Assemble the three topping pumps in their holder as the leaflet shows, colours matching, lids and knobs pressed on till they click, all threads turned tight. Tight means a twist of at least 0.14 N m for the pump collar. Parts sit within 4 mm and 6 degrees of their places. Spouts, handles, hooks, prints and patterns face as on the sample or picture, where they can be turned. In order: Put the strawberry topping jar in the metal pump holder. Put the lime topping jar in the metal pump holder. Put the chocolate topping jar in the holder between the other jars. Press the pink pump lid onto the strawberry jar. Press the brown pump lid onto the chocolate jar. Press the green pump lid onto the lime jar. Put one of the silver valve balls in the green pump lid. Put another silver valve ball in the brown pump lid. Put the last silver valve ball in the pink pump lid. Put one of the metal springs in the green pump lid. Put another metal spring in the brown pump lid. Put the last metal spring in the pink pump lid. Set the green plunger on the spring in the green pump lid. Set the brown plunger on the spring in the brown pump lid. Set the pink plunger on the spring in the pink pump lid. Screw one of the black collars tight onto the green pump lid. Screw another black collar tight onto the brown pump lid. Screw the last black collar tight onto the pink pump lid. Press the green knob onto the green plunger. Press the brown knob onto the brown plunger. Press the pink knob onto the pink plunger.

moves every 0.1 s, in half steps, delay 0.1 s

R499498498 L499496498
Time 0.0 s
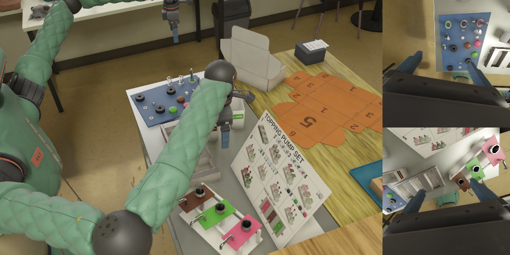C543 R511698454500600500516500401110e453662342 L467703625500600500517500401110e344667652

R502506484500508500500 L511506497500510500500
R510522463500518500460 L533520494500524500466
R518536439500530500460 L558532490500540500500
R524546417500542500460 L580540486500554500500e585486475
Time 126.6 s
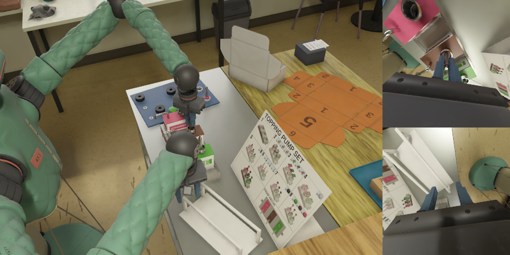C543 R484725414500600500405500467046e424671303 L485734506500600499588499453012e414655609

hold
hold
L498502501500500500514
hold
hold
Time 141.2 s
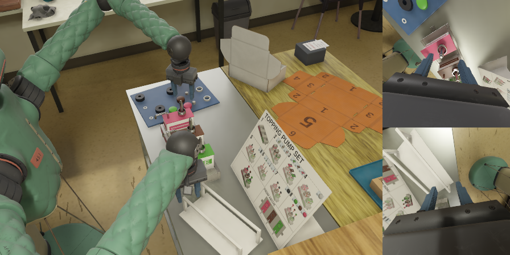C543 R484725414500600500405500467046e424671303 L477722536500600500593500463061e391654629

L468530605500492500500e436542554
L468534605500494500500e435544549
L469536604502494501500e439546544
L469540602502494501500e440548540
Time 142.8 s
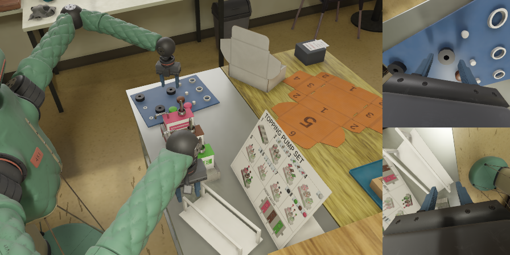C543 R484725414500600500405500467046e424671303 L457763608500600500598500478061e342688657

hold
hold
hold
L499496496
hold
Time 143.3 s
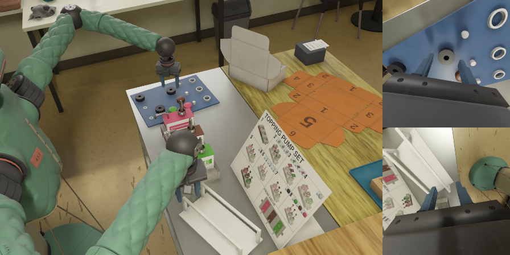C543 R484725414500600500406500467046e424671303 L457762608500600500598500478061e342688657

L499496496
hold
hold
hold
L499512498
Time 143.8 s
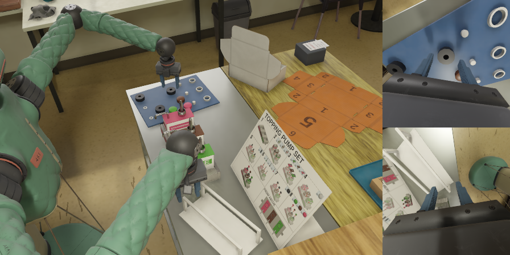C543 R484725414500600500406500467046e424671303 L457762608500600500598500478061e342688657

L499528498
L498534499
L498528499e515518500
L498512499e510516501
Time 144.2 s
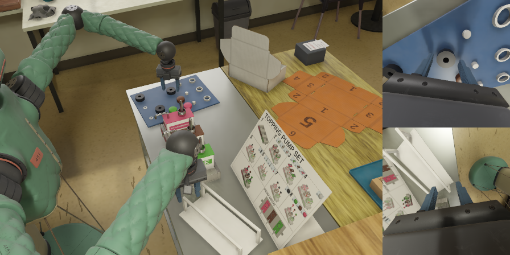C543 R484725414500600500405500467046e424671303 L457768608500600500598500478061e343689657

L496504499
hold
L499496498500500500481
hold
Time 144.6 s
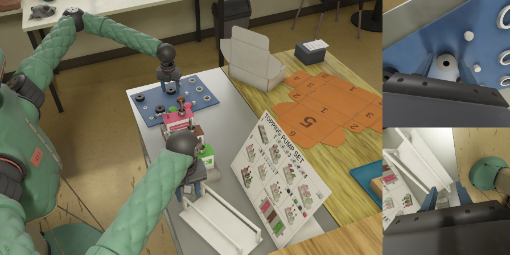C543 R484725414500600500405500467046e424671303 L457770608500600500598500478061e343692657

hold
hold
hold
hold
L500470494
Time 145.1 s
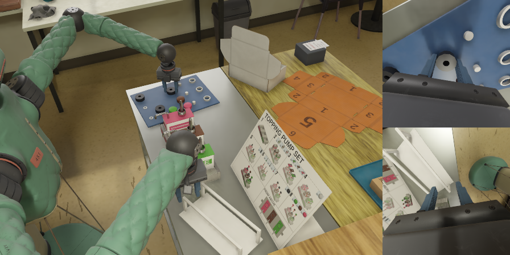C543 R484725414500600500405500467046e424671303 L457770608500600500598500478045e343691657

L502440484500498500500
L508418463
L513412441500496500500e545462487
L519414426500494500500e556452482
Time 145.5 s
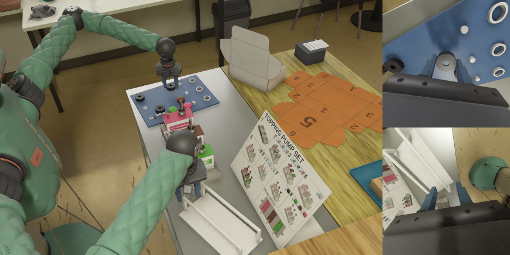C543 R484725414500600500405500467046e424671303 L458760604500600500598500479045e344689657

L522424417500494500500
L523432411500494500500
L524434407500494500500
L525438405500494500500e579450465
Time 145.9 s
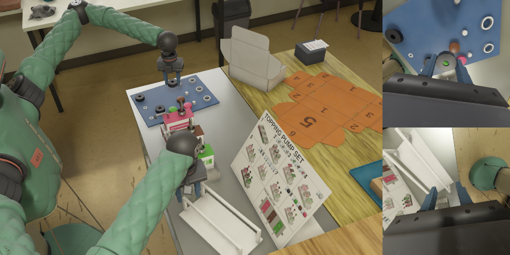C543 R484725414500600500405500467046e424671303 L463744587500600500599500483045e355680653

L523442403500494500500e580450461
L524446401500494500500e581454457
L526450399498494499500e583454451
L528454400498494499500
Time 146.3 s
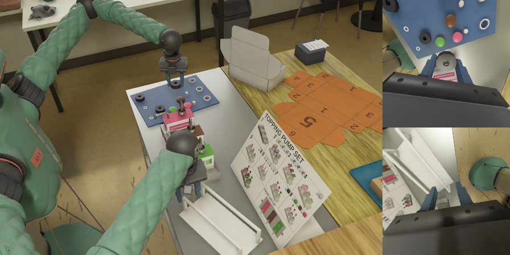C543 R484725414500600500406500467046e424671303 L469731567500600501599500488045e370669646

L526454399500492500500
L524458399500492500500e582460439
L526460399498494499500e579460436
L528462394498494499500e580462430
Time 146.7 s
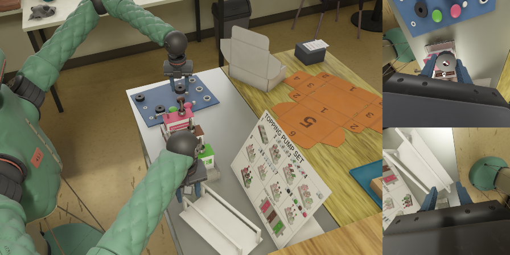C543 R484725414500600500405500467046e424671303 L474723548500600501600500493045e386660634

L527466395500492500500e581466426
L528470394500492500500e580470422
L528472394499492498500e576474421
L527478395499494498500e573478418
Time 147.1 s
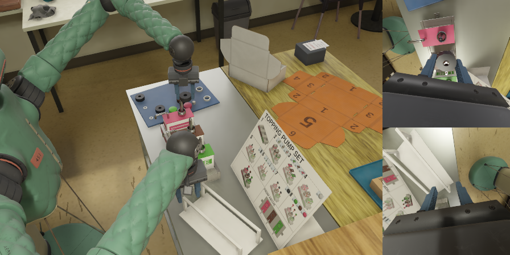C543 R484725414500600500405500467046e424671303 L481715522499600500600501499045e401651619

L527480395500494500500e572482413
L526488393500492500500e571486409
L528498394498492499500e569492408
L526516399498494499500
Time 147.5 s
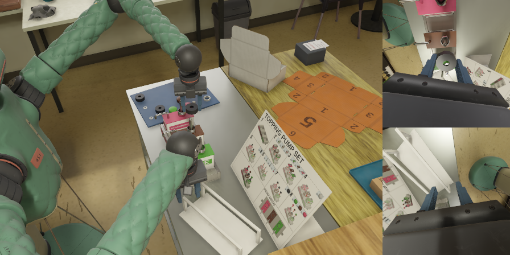C543 R484725414500600500406500467046e424671303 L488712499500600501600500504045e415645602

L524532409499494498500
L515542442501496498500
L505544472
L500526494
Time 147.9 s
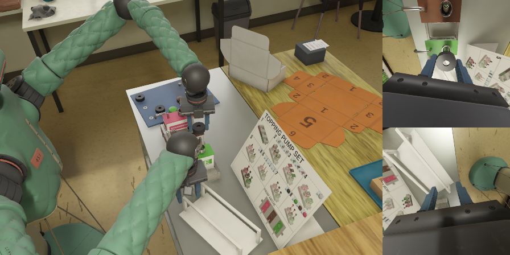C543 R484725414500600500406500467046e424671303 L493718480500600501600500508045e426646587

L496506501498498499500
hold
hold
hold
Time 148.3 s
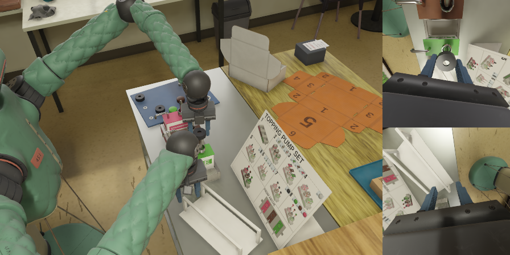C543 R484725414500600500406500467046e424671303 L493722479500600500600500509045e428648586

hold
L499500504
L496500507
hold
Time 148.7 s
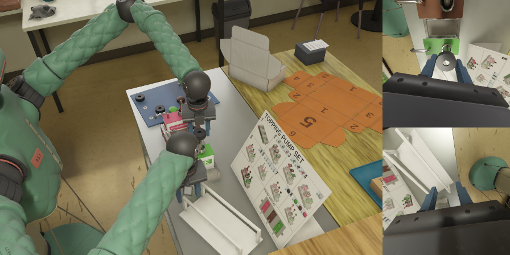C543 R484725414500600500405500467046e424671303 L493722479500600500600500509045e428648586

L497496503
hold
hold
L498512499e511508488
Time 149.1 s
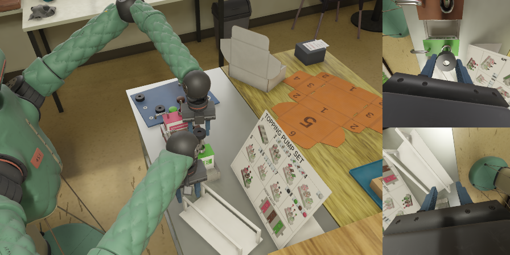C543 R484725414500600500406500467046e424671303 L493722479500600500600500509045e427648586

L500524500
L499528502
L498528501
L498524501
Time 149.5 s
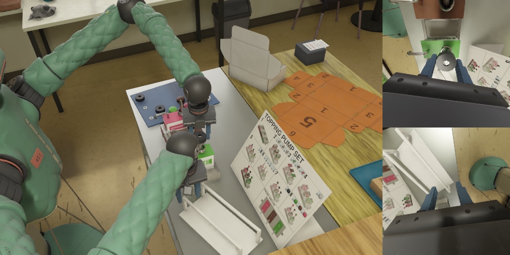C543 R484725414500600500405500467046e424671303 L494728479500600500600500509045e428649586

L498516501
L498508501
hold
hold
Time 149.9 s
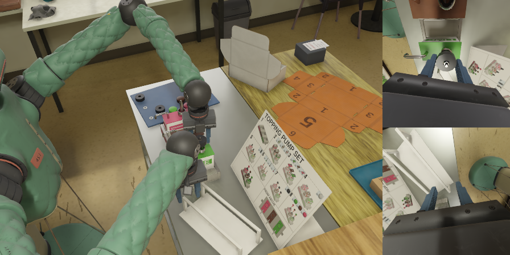C543 R484725414500600500406500467046e424671303 L494731479500600500600500509045e429651586

hold
L498516501
L498532501
L498536501
L499524502500508500500
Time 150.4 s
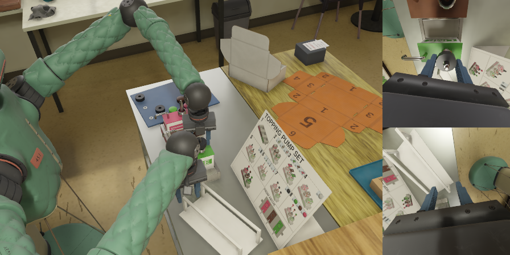C543 R484725414500600500405500467046e424671303 L493735479500600500600500509045e430653586

L498512501500548500500e513526497
L496502501500588500500e512532503
L496502501500608500500
L498502501500614500500e515546504
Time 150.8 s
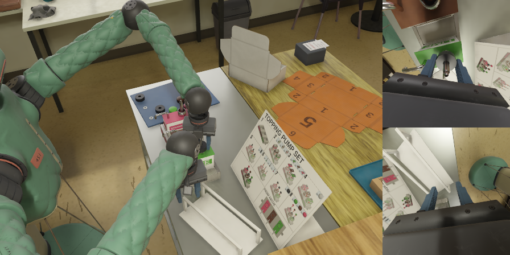C543 R484725414500600500406500467046e424671303 L494738479500600500597500477045e432657587

L498500501500614500500
L498500501500616500500e514542504
L498500501500612500500
L498500501500612500500e513536499
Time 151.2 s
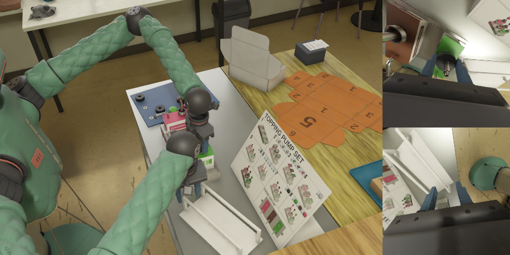C543 R484725414500600500405500467046e424671303 L494739479500600500556500417045e433664589

L498500501500616500500
L498500501500612500500e513536497
L498500501500612500500
L498500501500614500500e511532497
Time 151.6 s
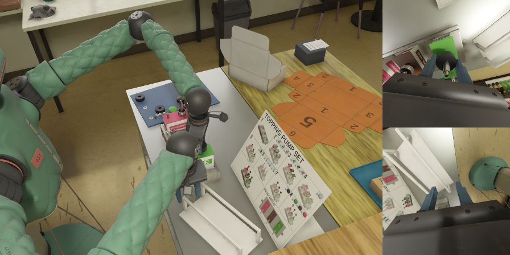C543 R484725414500600500405500467046e424671303 L494739479500600500477500403045e434670590

L498500501500616500500
L498500501500614500500e509530498
L498500501500614500500
L498500501500614500500e509528496
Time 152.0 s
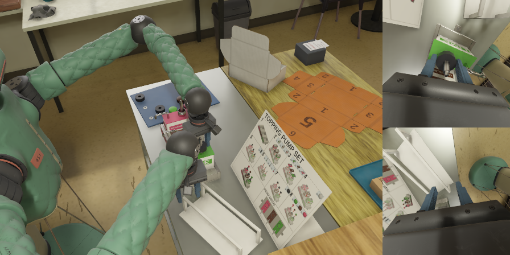C543 R484725414500600500406500467046e424671303 L494739479500600500408500461045e435676591

L498500501500612500500
L498500501500614500500e507526498
L498500501500612500500
L498500501500614500500e507524496
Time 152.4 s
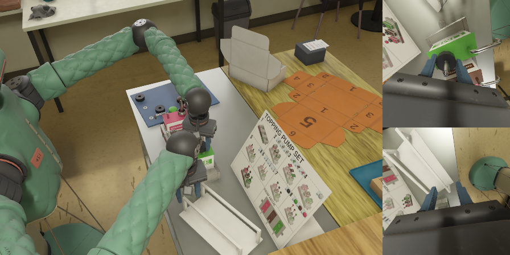C543 R484725414500600500405500467046e424671303 L494739479500600500409500542045e436680592

L498500501500614500500
L498500501500614500500e507524496
L498500501500612500500
L498500501500612500500e508524494
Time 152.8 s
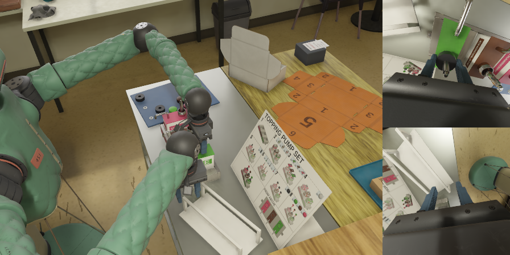C543 R484725414500600500405500467046e424671303 L494739479500600500471500596045e437684592

L498500501498614499500
L498500501498614499500e508524492
L498500501500612500510
L498498499500578500508
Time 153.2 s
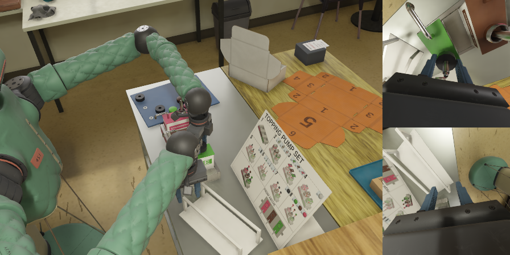C543 R484725414500600500405500467046e424671303 L494739480500600500552500586045e437687592

L498498499500534500500
hold
hold
hold
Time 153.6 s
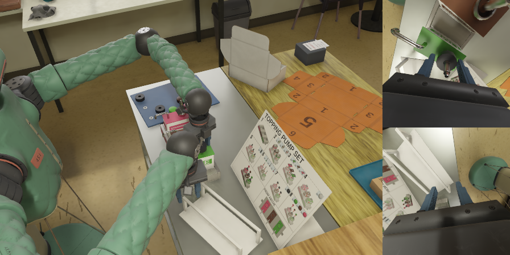C543 R484725414500600500405500467046e424671303 L494739479500600500578500563053e437689592

hold
L498498501500456500500e504496493
L498498501500412500500
L498496501498390499500e502490494
L498498501498388499500
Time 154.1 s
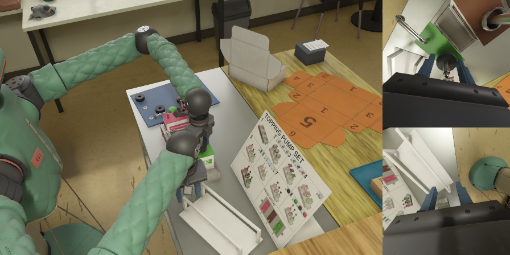C543 R484725414500600500406500467046e424671303 L494739479500600500554500584053e437687592

L497496503500386500500e502490494
L498496501500386500500
L498496501500388500500e505492489
L498498501500388500500
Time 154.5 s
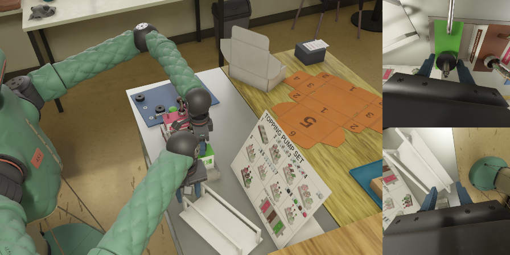C543 R484725414500600500405500467046e424671303 L494739479500600500474500597053e436684592

L498496501500386500500e503484490
L498496501500384500500
L498496501500386500500
L497498503500386500500e502488492
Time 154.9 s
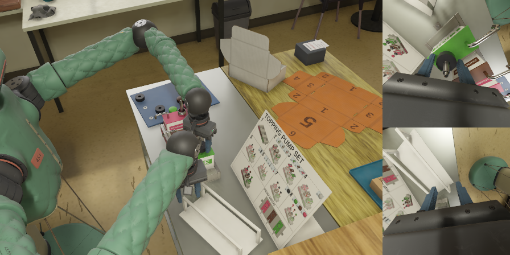C543 R484725414500600500406500467046e424671303 L494739479500600500411500546053e436680592

L497496503500388500500
L498494501500384500500e503484488
L498498501500384500500
L498496501500384500500e503486488
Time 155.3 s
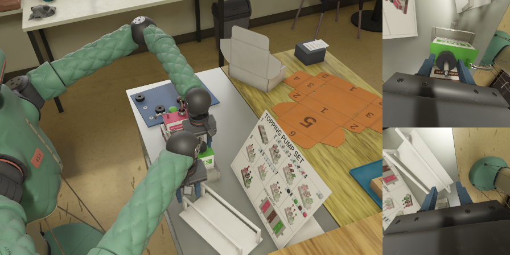C543 R484725414500600500405500467046e424671303 L494739480500600500407500464053e435676592

L498498501500388500500e501480490
L498496501500386500500
L498496501500384500500e501482490
L498496501500384500500
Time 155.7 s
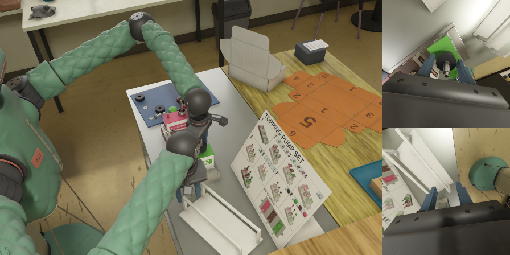C543 R484725414500600500405500467046e424671303 L494739480500600500464500407053e434671591

L498496501500388500500e501482488
L498496501500386500500
L498496501500386500500e499476487
L498498501501386498500
